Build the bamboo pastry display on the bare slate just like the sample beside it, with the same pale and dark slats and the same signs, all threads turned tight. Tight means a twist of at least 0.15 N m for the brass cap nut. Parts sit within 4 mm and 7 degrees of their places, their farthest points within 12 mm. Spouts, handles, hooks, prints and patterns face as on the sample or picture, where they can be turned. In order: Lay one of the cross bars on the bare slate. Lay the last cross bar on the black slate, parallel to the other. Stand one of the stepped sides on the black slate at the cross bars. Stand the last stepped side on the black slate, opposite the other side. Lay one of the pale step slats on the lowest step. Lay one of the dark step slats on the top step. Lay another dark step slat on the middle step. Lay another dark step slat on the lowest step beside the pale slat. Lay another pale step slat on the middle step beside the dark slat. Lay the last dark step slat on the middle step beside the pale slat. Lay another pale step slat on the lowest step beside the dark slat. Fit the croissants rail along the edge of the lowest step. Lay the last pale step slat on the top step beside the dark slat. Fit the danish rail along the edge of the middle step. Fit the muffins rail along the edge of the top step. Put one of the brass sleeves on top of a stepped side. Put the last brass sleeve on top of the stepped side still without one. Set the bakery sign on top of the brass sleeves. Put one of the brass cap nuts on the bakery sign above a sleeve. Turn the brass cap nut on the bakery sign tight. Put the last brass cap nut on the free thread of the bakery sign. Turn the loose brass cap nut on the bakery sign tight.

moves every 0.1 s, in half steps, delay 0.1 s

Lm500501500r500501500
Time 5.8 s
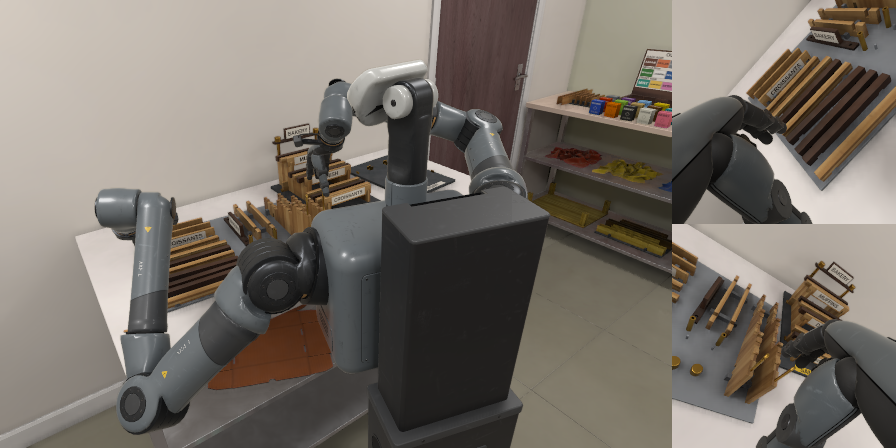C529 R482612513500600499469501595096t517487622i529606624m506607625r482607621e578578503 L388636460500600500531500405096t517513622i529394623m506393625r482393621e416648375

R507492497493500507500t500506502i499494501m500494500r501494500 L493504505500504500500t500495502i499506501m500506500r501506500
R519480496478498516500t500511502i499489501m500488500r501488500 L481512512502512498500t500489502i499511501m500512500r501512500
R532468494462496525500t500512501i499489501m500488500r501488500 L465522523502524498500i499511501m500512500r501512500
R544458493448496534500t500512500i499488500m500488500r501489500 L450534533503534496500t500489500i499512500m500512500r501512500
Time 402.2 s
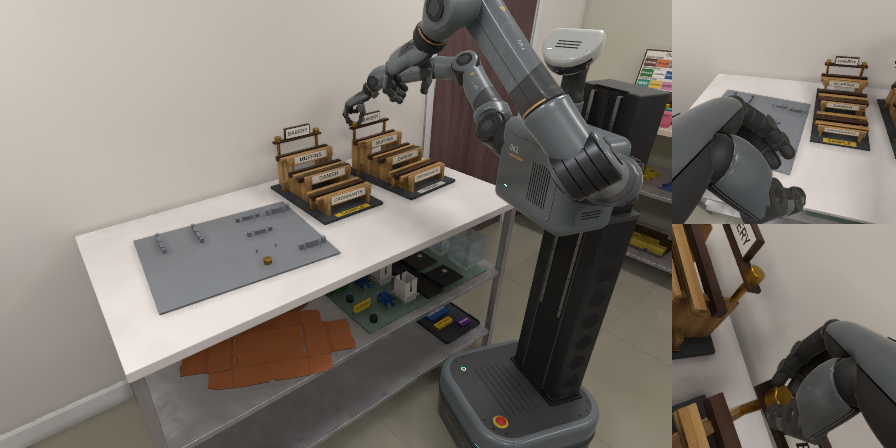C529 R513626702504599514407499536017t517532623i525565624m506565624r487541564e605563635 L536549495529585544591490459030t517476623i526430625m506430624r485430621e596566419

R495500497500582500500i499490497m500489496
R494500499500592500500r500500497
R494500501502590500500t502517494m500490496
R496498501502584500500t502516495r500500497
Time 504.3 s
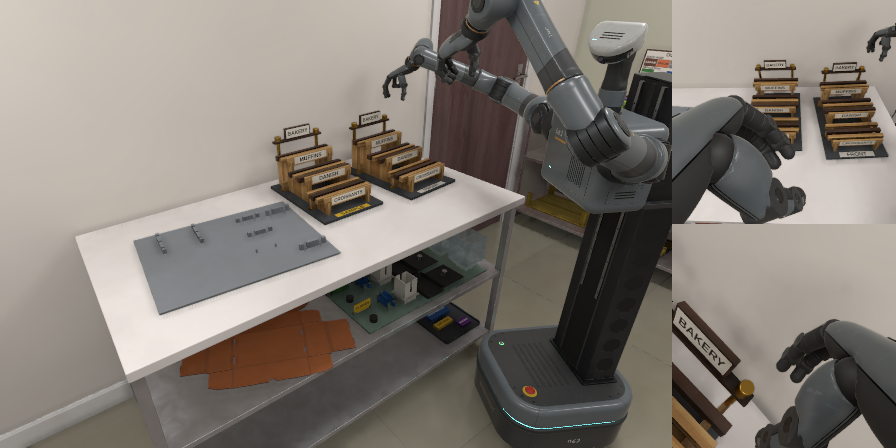C529 R558604727498600502421497561060t516509624i527585625m506584625r487540567e652591674 L575549540537585538582490443030t517476623i526430625m506430624r485430621e619566454

R557480493
R542486496
R523492499
hold
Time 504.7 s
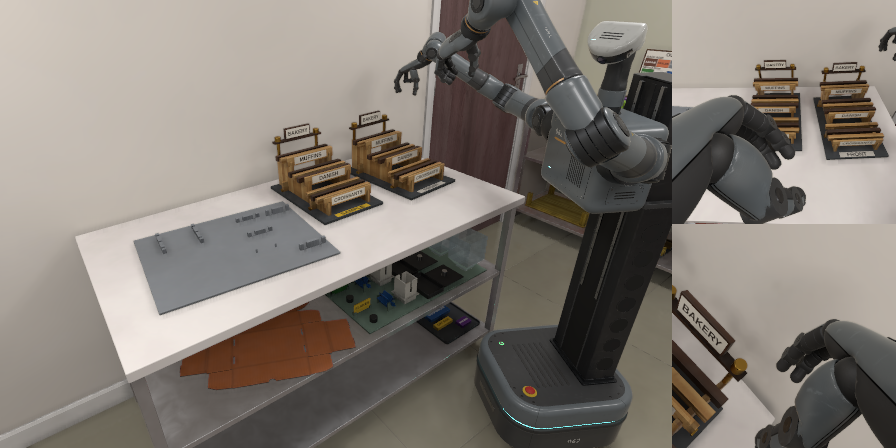C529 R568600725498600502421497561060t516508624i527585625m506584625r487540567e658599676 L574549540537585538582490443030t517476623i526430625m506430624r485430621e619566454

hold
R500500500
hold
hold
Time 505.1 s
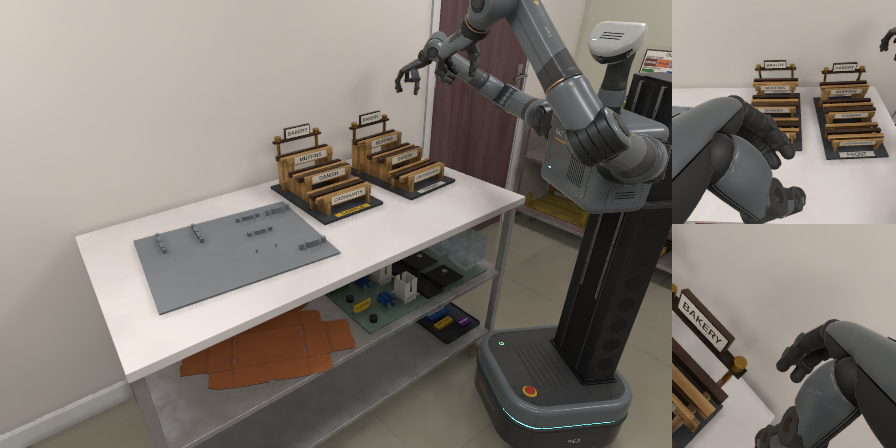C529 R569600725498600501421498561060t516508624i527585625m506584625r487540567e659599676 L574549540537585538582490443030t517476623i526430625m506430624r485430621e619566454

hold
hold
hold
hold
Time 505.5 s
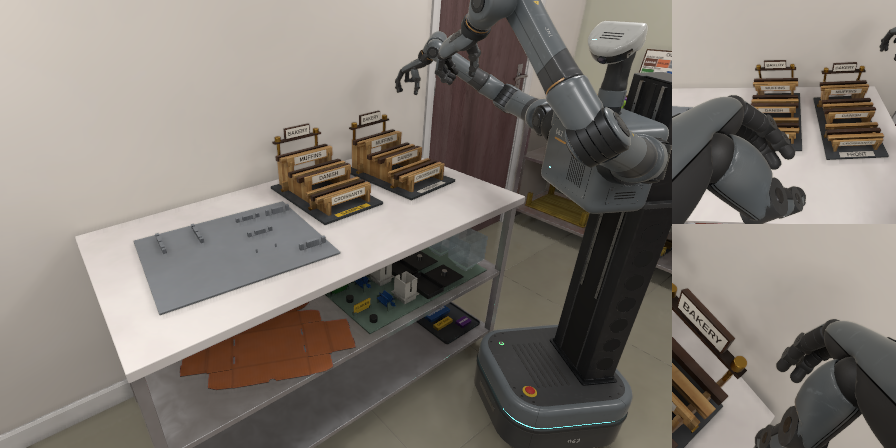C529 R569600725498600501421498561060t516508624i527585625m506584625r487540567e659599676 L574549540537585538582490444030t517476623i526430625m506430624r485430621e619566454

hold
hold
hold
hold
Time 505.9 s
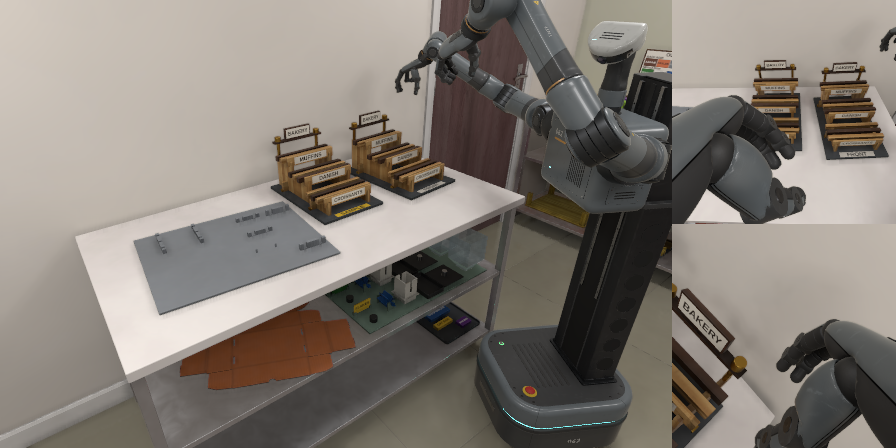C529 R569600725498600501421498561060t516508624i527585625m506584625r487540567e659599676 L574549540537585538582490444030t517476623i526430625m506430624r485430621e619566454

done
